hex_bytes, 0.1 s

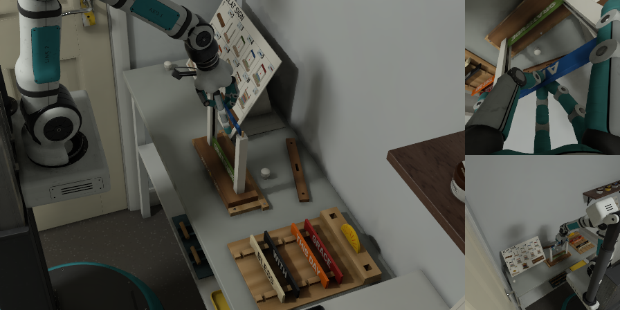R 24 1092 1348, 30 95 10, 87 -32 37, 4, tips 0 -10 146, 100 -33 140, 6 8 146, -6 8 147, -89 -29 145. Base. Camera 1360, 3 69 73, 100 -4 0

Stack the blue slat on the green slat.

80A8198128E38077FFFFF800800800800800800800800800800800800800800800800800800
